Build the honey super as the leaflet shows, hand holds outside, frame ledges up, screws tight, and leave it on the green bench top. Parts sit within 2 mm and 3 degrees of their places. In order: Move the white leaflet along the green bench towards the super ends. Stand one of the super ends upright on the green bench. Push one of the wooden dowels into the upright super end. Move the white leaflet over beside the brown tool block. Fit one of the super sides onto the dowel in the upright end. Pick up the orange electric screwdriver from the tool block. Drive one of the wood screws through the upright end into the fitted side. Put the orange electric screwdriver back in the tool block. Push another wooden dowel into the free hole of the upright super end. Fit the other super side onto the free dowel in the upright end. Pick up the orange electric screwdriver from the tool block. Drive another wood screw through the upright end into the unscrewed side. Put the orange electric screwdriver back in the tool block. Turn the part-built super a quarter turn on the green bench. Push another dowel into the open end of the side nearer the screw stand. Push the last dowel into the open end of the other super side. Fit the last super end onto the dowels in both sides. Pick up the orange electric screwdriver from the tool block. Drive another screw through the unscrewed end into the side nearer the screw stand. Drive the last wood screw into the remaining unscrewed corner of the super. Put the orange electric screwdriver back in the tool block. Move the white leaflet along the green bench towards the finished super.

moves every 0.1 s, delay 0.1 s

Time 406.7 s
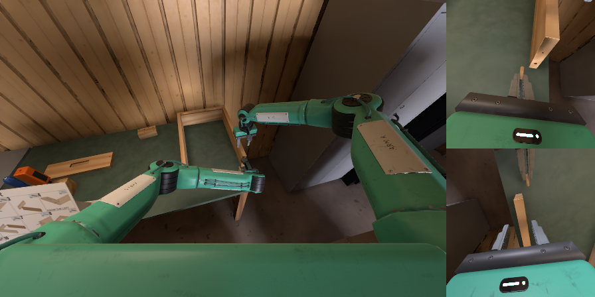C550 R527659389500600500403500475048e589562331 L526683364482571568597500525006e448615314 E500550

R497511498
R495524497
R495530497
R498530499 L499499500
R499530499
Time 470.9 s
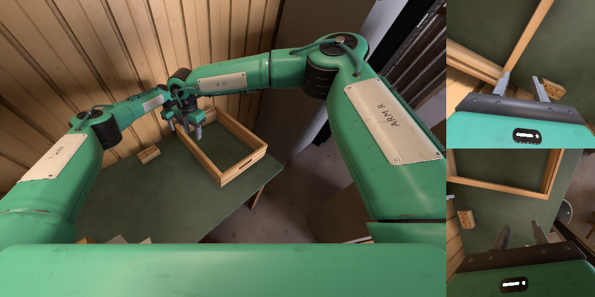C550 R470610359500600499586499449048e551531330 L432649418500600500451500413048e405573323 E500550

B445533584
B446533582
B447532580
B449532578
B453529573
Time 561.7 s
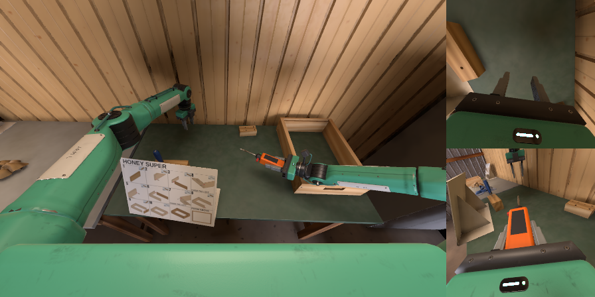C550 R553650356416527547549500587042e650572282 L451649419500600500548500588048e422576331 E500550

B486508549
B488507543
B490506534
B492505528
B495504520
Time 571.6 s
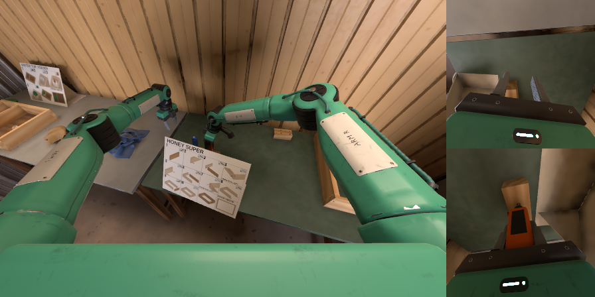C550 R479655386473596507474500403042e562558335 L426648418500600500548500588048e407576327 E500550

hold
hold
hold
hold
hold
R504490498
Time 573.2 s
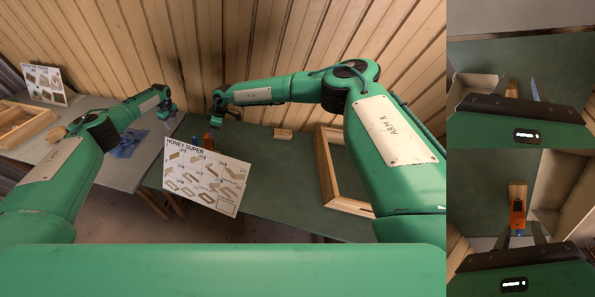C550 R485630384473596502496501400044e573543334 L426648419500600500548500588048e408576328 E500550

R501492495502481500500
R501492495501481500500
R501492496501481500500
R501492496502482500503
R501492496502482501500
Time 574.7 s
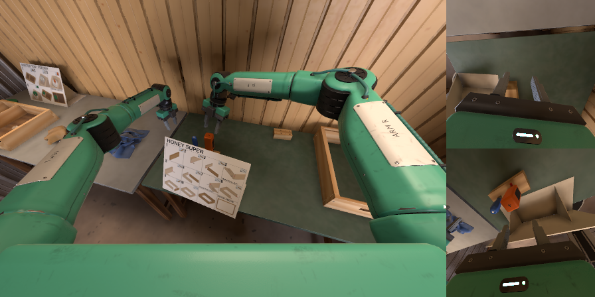C550 R485619378476595483585512449050e574548334 L426648418500600500548500588048e408576327 E500550

R500494493502482503500
R500493492501482503500
R500494492501482504503
R500495492501482504500
R500495492501482504504
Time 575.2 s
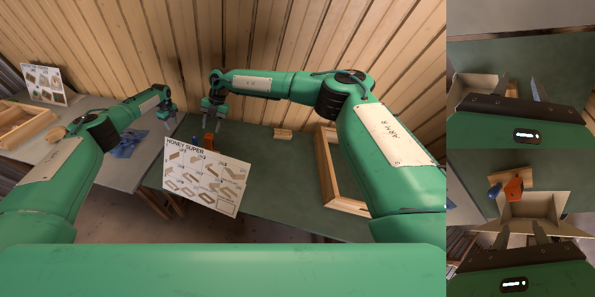C550 R485616375477595477596518478050e574549334 L426648418500600500548500588048e408576327 E500550

R500495491501481504500
R500496491501482505506
R500497491501482505500
R500498491501482505500
R500498491500482505500
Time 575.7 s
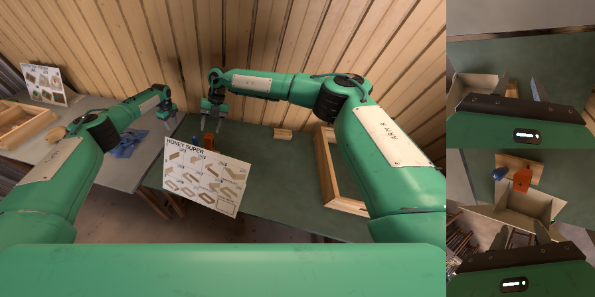C550 R485615372478593471596526511056e574551334 L426648418500600500548500588048e408576327 E500550

R499499491500482505500
R499500491501482506500
R500501491501483506500
R501501491501483506500
R500501491500482506500
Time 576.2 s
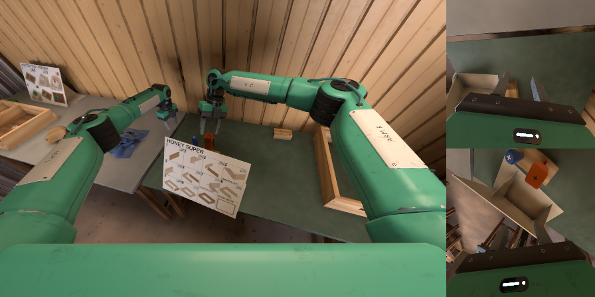C550 R484615368479591465584535541056e573554334 L426648418500600500548500588048e408576327 E500550

R499502491500482507500
R499502491500483507500
R500502492501483507500e496505500
R501503492501483507500
R501504492500483507500
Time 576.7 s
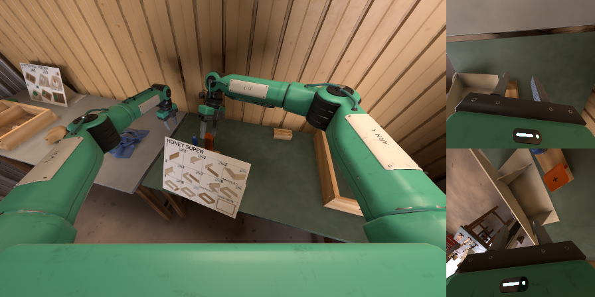C550 R483616364480589459562543566056e572558334 L426648418500600500548500588048e408576327 E500550

R500504492500483508500
R500503493500483508500
R501503495500487506500
R501501497500494503500
R501499498
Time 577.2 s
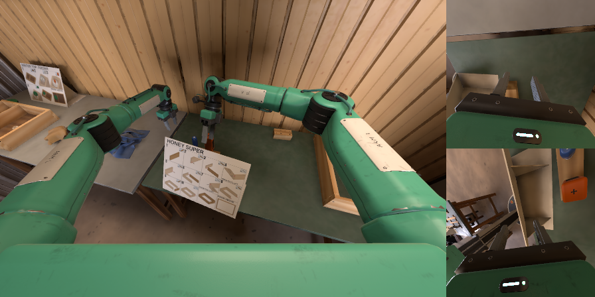C550 R483619361482587454534550580056e571562334 L426649418500600500548500588048e408576327 E500550

hold
hold
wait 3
R499509493
R496520487
R495526484
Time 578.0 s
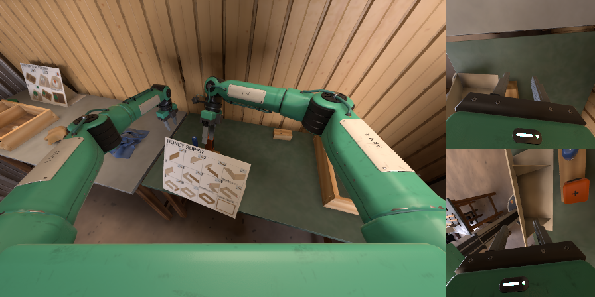C550 R483620360482587454533550580056e571563334 L426649419500600500548500588048e408576327 E500550

R495525485
R496525485
R496523486
R498513491
R500504496
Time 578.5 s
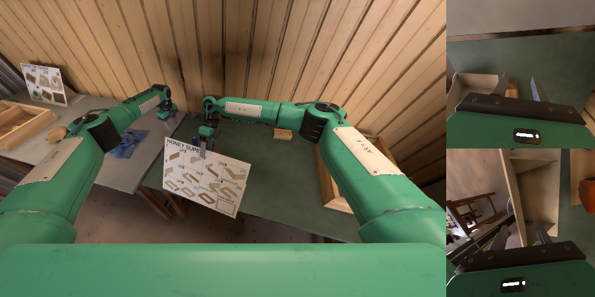C550 R479635352482587453533550580056e571571333 L426649419500600500548500588048e408576327 E500550

hold
R501499499500500500460
R501499499500499500460
R501499499500499500460
R501499499500500500474
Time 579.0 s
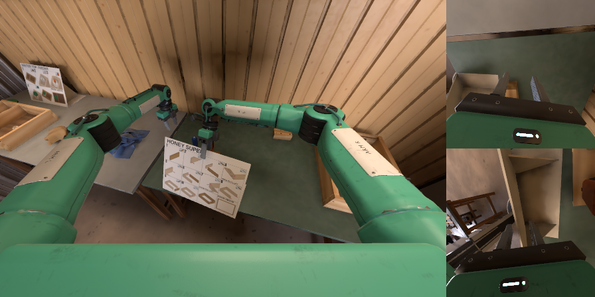C550 R479635352482587453532550580015e571571333 L426649419500600500548500588048e408576327 E500550

R501499499
hold
hold
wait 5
R501489499
R502479497
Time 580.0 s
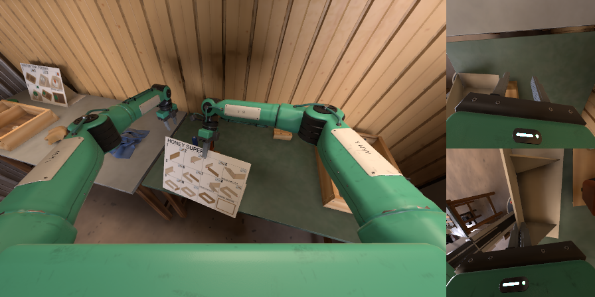C550 R479635352482587453532550580002e571571333 L426649419500600500548500588048e408576327 E500550

R506472489
R512472479500499501500
R522476470500498501500
R531481464500497500500
R538484464e541489492
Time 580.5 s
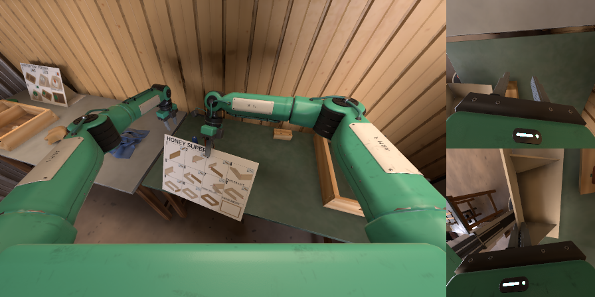C550 R486623342483587454531549581002e580565333 L426649418500600500548500588048e408576327 E500550

R542486467499498500500
R545488472499497501500
R548489476499497500500
R550491481499498500500
R553493485499498500500
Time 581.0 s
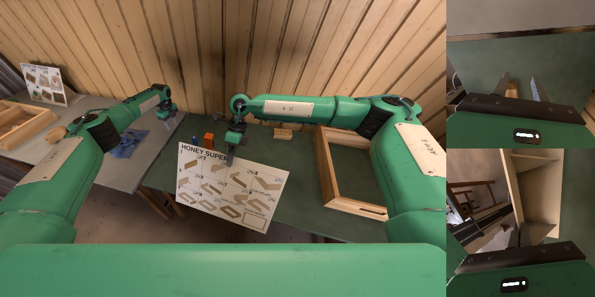C550 R511616327485587453527549583002e608559324 L426648419500600500548500588048e407576328 E500550

R553495489499497500500
R554496493499497500500e541497473
R554498499499498500500e538497472
R554500503500498500500e534498472
R553502508500498500500e530499473
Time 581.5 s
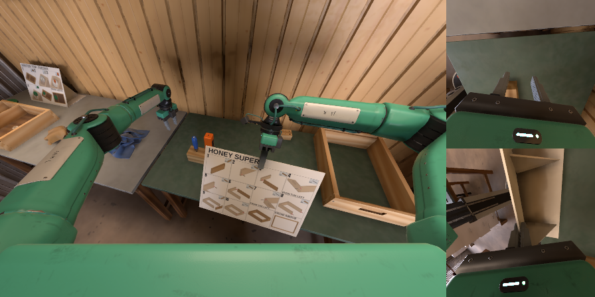C550 R539615325487587453523549584002e629558309 L426648419500600500548500588048e407576328 E500550

R551504513499498500500e525500476
R548506519499498500500e516501483
R546508524499497500500e511502488
R541510531500497500500
R534513534500498500500
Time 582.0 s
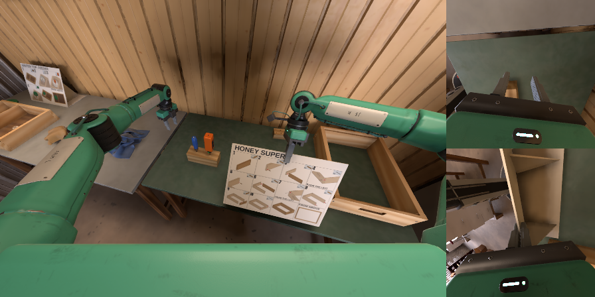C550 R562618335489587451519550585002e638558301 L426648419500600500548500588048e407576328 E500550

R522518528
R512523518
R505525508500499500500
R501523502
R499517499
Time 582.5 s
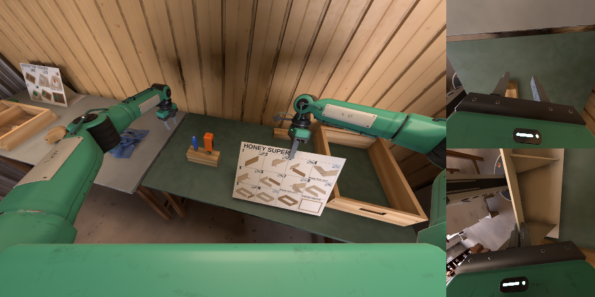C550 R571630345490587452517549585002e637562302 L426648419500600500548500588048e407576327 E500550

R499509499
R499504499
R499503499
R499502499
hold
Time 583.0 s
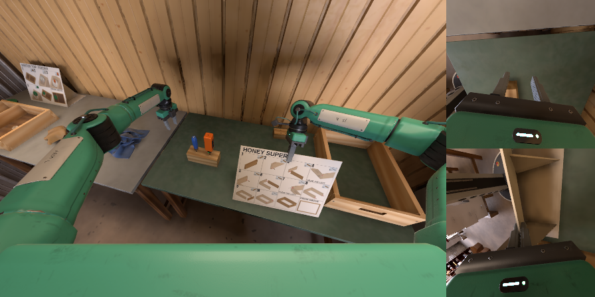C550 R571634346491587451518550585002e635564303 L426648419500600500548500588048e407576328 E500550

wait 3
R499499498
R499499498500501500540
R499499498500501500540
R499499498501500501540
R500499499501500501521
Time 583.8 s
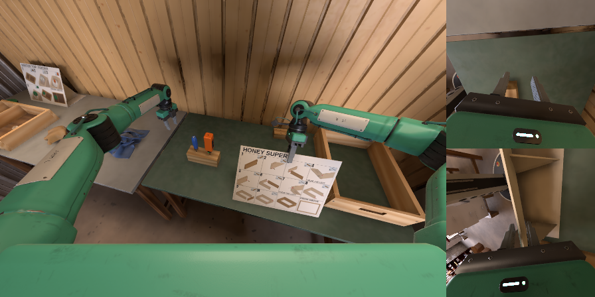C550 R571635346490587451518550585035e635565303 L426648419500600500548500588048e407576328 E500550

R500499499500500500500
hold
hold
hold
R500496500
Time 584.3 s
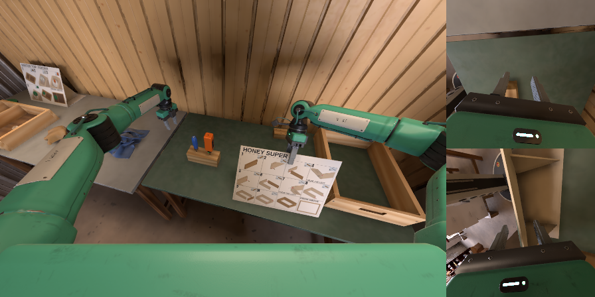C550 R571635345490587451518550585056e636565303 L426648419500600500548500588048e407576328 E500550

R501485506
R502473513
R503466516e492485510
R503465512
R502465498
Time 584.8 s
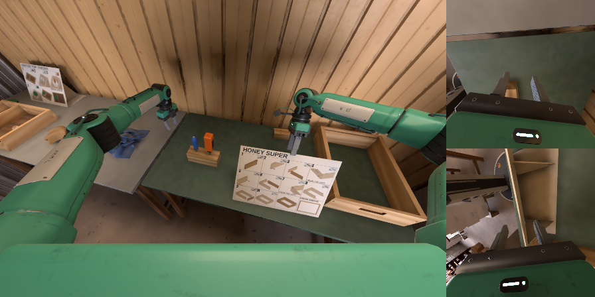C550 R573622352490587451518550585056e634559304 L426648419500600500548500588048e407576328 E500550

R501467485
R501478485
hold
hold
hold
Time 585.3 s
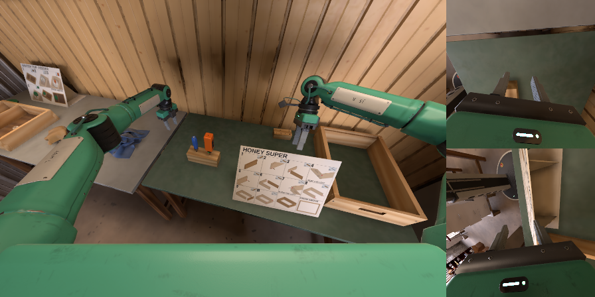C550 R573613348490587451518550585056e637556302 L426648419500600500548500588048e407576328 E500550

hold
hold
hold
hold
hold
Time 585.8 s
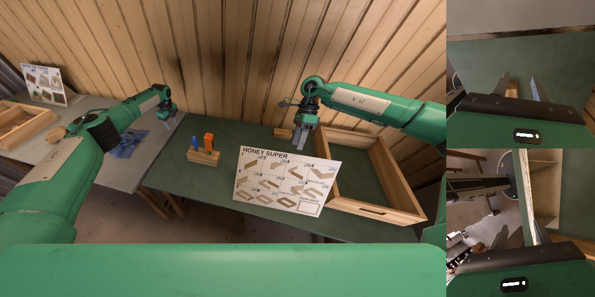C550 R573613348490587451518550585056e637556302 L426648419500600500548500588048e407576328 E500550

R498499500
hold
hold
hold
hold
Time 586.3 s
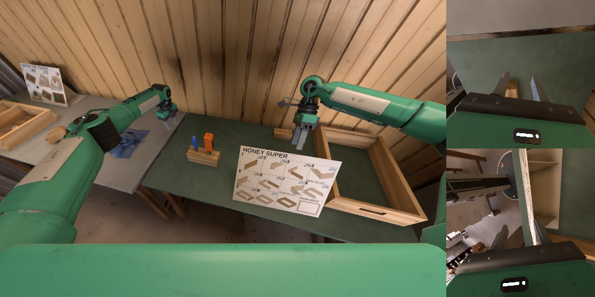C550 R573613348490587451518550585056e637556302 L426648419500600500548500588048e407576328 E500550

hold
hold
hold
hold
hold
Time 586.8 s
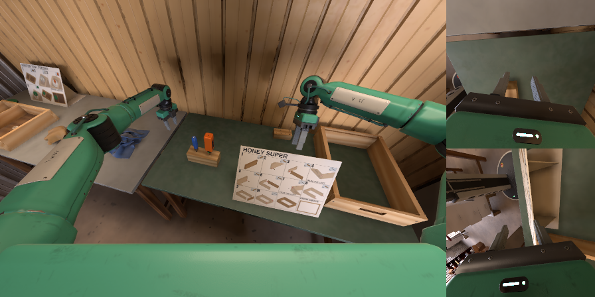C550 R573613348490587451518550585056e637556302 L426648419500600500548500588048e407576328 E500550

done
